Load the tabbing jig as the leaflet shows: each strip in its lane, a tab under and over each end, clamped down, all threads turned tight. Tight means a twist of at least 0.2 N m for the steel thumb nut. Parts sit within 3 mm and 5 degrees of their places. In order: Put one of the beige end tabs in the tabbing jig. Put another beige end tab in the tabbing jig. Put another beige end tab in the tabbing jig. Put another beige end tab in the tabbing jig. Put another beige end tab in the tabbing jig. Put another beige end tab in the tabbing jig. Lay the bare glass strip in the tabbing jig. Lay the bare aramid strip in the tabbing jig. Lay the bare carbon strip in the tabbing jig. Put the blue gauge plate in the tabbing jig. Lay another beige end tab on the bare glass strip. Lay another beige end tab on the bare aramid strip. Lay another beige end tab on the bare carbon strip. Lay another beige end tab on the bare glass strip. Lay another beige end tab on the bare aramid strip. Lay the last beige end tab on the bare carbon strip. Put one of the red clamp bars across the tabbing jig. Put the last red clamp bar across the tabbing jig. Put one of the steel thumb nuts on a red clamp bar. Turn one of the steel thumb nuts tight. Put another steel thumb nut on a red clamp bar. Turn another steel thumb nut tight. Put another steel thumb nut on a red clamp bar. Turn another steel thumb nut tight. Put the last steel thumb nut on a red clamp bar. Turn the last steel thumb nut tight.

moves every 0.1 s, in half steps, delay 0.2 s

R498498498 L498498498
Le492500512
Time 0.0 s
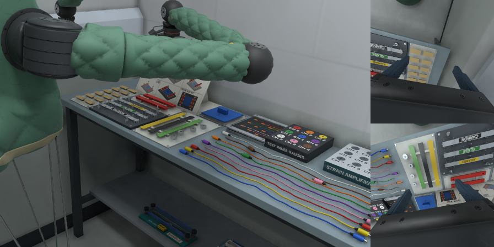C523 R490612642500600500426500567110e550573533 L376621693500600500426500567110e434483617

Le471478521
R496496500 L496498500e457466525
Le453466528
Le461476525
hold
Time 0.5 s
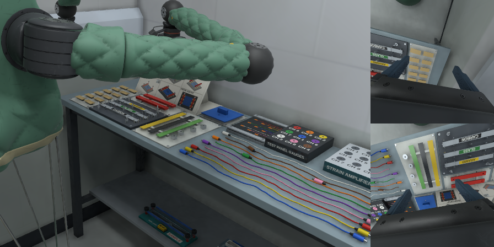C523 R490612642500600500426500567110e550573533 L376621692500600500426500567110e424474620

hold
hold
hold
hold
hold
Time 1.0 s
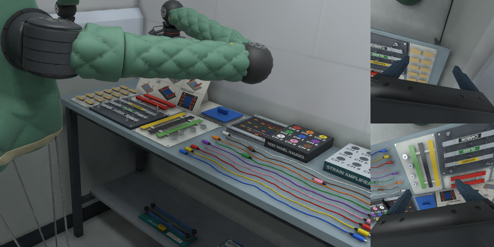C523 R490612642500600500426500567110e550573533 L376621693500600500426500567110e421472621

B500498496
B499495489
B498491480
B496486470
B495481460
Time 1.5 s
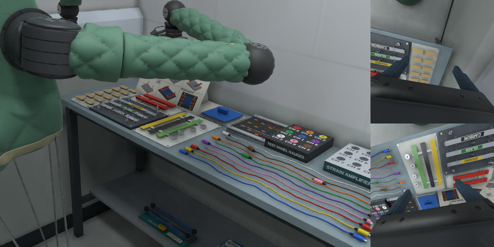C523 R495612637500600500428500570110e551573525 L383622691500600500428500570110e426471618

B495478453
B494474445
B492471438
B491469432
B491467429
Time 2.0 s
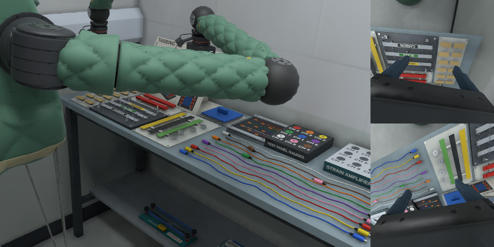C523 R524612599500600500443500582110e558573478 L424622673500600500443500582110e452471593

B490464422
B489464420
B489463420
B490463420
B490464420
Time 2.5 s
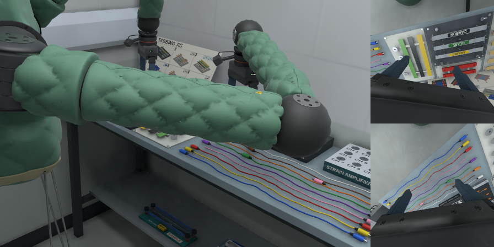C523 R552612532500600500469500595110e550573407 L478621632500600500469500595110e481471548

B490464421
B490465425
B491467430
B491470434
B492473441
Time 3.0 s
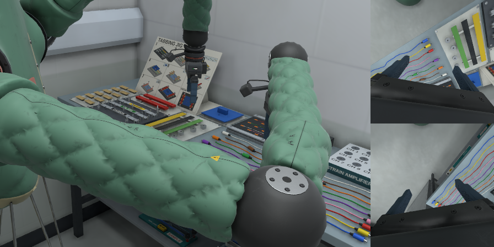C523 R560612461500600500497500600110e522573342 L517621578500600500497500600110e497471496

B494476447
B495480458
B496484465
B497488474
B498492484
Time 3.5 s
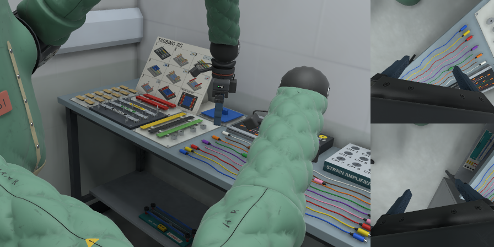C523 R554612415500600500516500599110e495573306 L534621538500600500516500599110e499472462

B499497493
hold
hold
hold
hold
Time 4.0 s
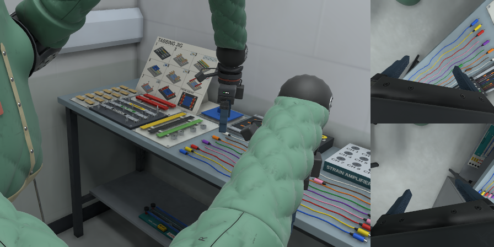C523 R553612409500600500519500598110e490573301 L536622532500600500519500598110e499472457

hold
L485500519500490500500
L471502541500478500500
L458506565500464498500
L449508582500454498500e536518553
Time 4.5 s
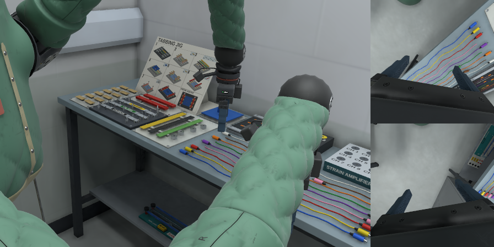C523 R552612408500600500519500598110e490573300 L533622536500600500511500599110e500472459

L441508590500452500500e538520561
L441506590500452500500e538524559
L441508588500450500500e540528559
L441508586500450500500e538530563
L441506586500450500500e534530565
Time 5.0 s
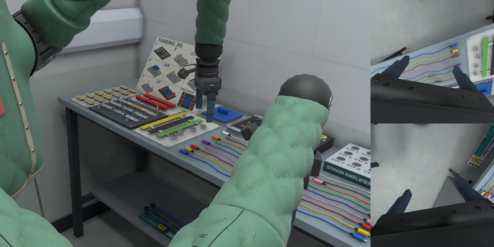C523 R552612409500600500519500598110e490573300 L518624559500600500466500594110e507474478

L441506588502450500500e532532567
L441506586502452500500e532534565
L439506588500450500500e532536569
L441506586500452500500e528538569
L441506586502452500500e524540569
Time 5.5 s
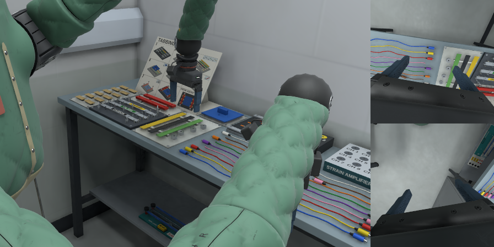C523 R553612409500600500519500598110e490573300 L502627583500600500427501568110e514479500

L441506586502450500500e522540569
L443506584500450500500e518542571
L441506584500452500500e516544571
L441506584502452500500e514544570
L443506584502452500500e510546572
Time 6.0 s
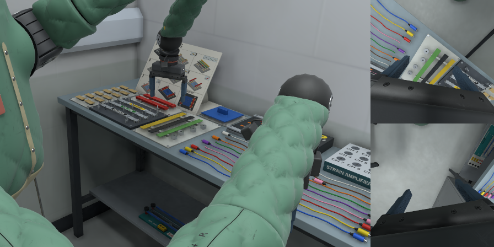C523 R553612409500600500519500598110e490573300 L487630607500600500404500527110e517487523

L443506584500452500500e508548570
L441506584500452500500e504550572
L441504584502452500500e502548570
L441504584502450500500e498550570
L441506584500450500500e494550570
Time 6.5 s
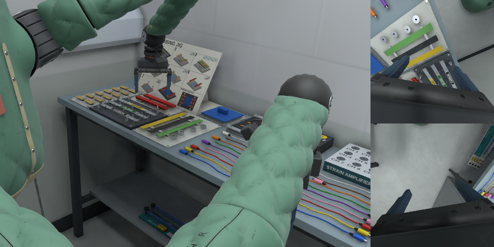C523 R553612409500600500519500598110e490573300 L471632631500600500402500481110e516498546

L441506584500452500500e490552572
L443506584502452500500e488552568
L441506586502450500500e484552571
L445506582500454500500e482550565
L454502566502462500500
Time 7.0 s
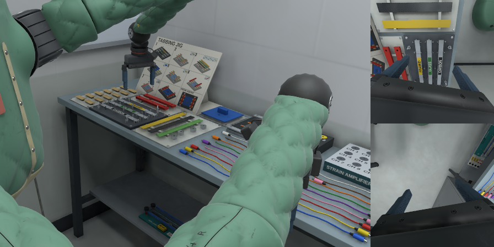C523 R553612409500600500519500598110e489573300 L456635655500600500422500438110e511510567

L465502545502472500500
L481496523502486500500
hold
hold
hold
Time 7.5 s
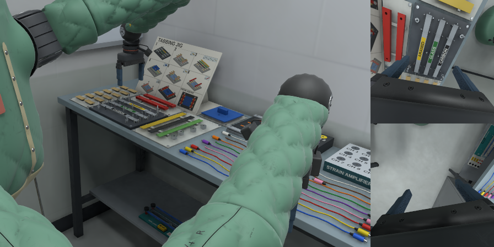C523 R553612409500600500519500598110e489573300 L448636666500600500437500422110e507516576

hold
L498498500
hold
L498494498
hold
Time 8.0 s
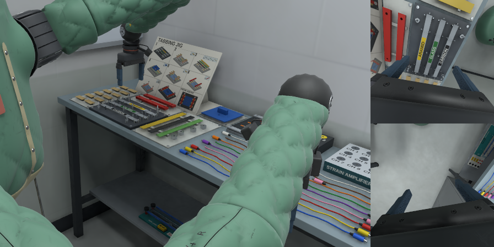C523 R553612409500600500519500598110e489573300 L448636666500600500437500423110e507516577

hold
hold
hold
L474498515500500500460
L449498534500500500460
L430498548500502498460e464520555
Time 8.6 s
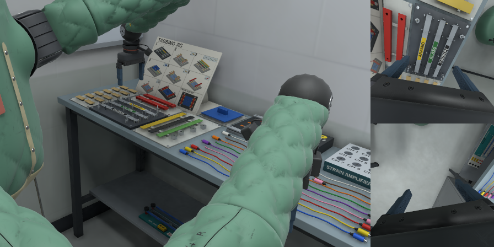C523 R553612409500600500519500598110e489573300 L448635666500600500437500423110e507517578

L418498559500502498460e454520564
L412498561500502500469e450526566
L414500561e450534564
L416510559e448536562
L420524557e444540562
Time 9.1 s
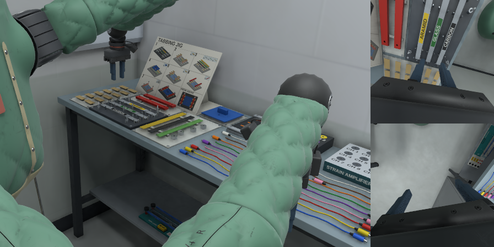C523 R552611409500600500519500598110e489573300 L428636681500600500435500424036e493522596

L430548550500502500500e442544560
L443566540
L459580525
L478578513502502500500
L490566504
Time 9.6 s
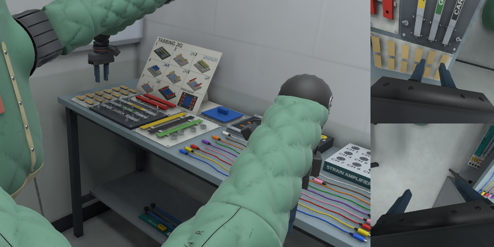C523 R552612409500600500519500598110e489573300 L410649695500600499435499424036e477533611

L496544498
L500518498
hold
hold
hold
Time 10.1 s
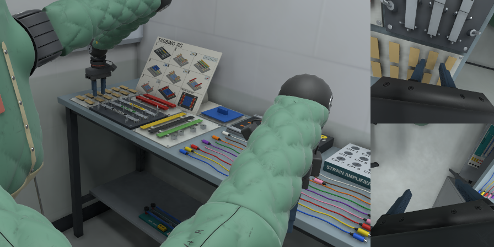C523 R553612409500600500519500598110e489573300 L408662696500600500434500425036e473538615

hold
hold
hold
L498496496
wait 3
L496512502500506500500
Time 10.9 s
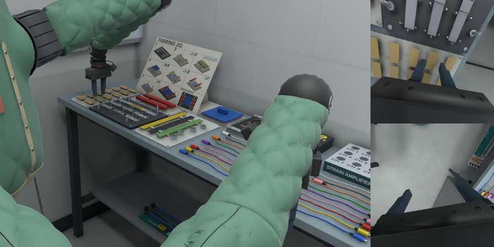C523 R553612409500600500519500598110e489573300 L408662696500600500434500425036e474538615

L494526504500510500500
L494526502
L498522500
L500512498
L498502498
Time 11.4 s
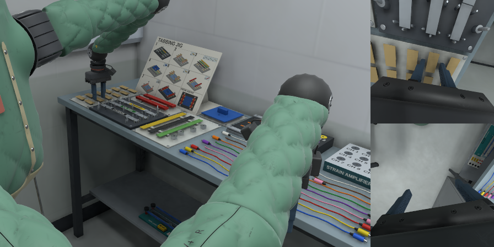C523 R552612409500600500519500598110e489573300 L408668696500600499431500428036e471540617

hold
L498496498500500498483
hold
hold
hold
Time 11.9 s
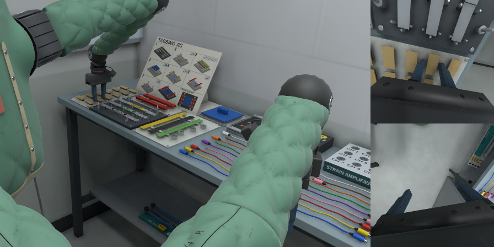C523 R553612409500600500519500598110e489573300 L408669696501600500431500428028e470540617

L496492498
L496470498e510488492
L502446496500500500493e521478483
L521432479500500500504e541466469
L541432461
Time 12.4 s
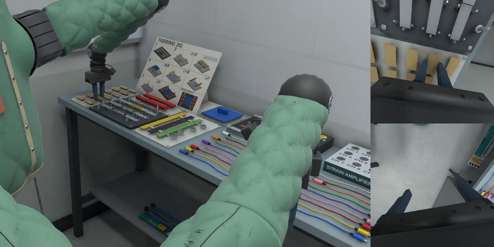C523 R553612409500600500519500598110e489573300 L408663696501600500431500428024e472538615

L560450446
L572472438
L574488436
L576494433
L574496434e556472440
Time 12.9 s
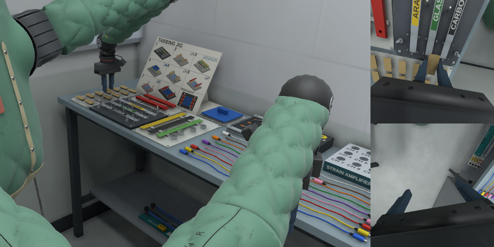C523 R553612409500600500519500598110e489573300 L425653682500600500431500428024e488527601

L576496431e554474438
L574496434e552476436
L576496433e552480434
L576500431500498500500e552484432
L574506434e548488434
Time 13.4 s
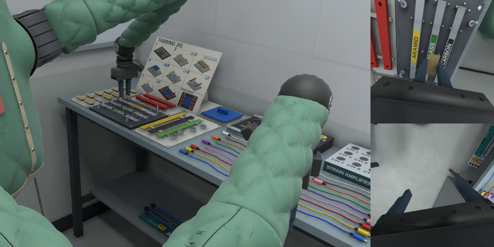C523 R553612409500600500519500598110e489573300 L446653664500600500431500428024e502518585

L566518442e538498449
L556530452
L531536471
L510534488
L498518496
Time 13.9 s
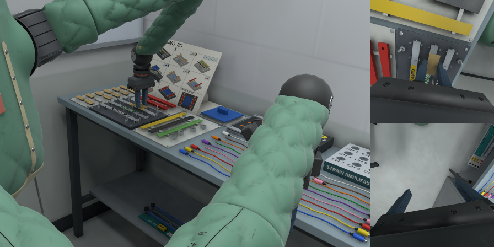C523 R553612409500600500519500598110e489573300 L462659651500600500432500427024e510517574

L498504498
hold
L498494498
hold
hold
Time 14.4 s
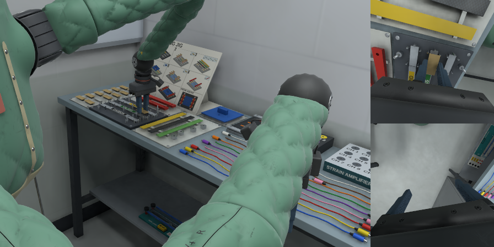C523 R552612409500600500519500598110e489573300 L463662650500600500431500427024e510519575

L498508500
L498516500
L498518500
L498514498
L498510496
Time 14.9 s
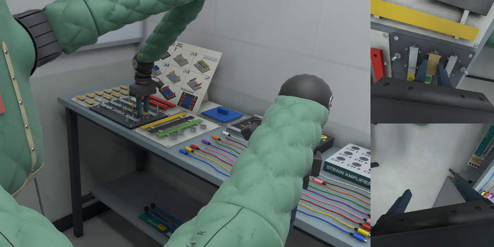C523 R553612409500600500519500598110e489573300 L463665651500600500432500427024e510521576

L500504496
L500500498
hold
hold
hold
L498496498500500500510
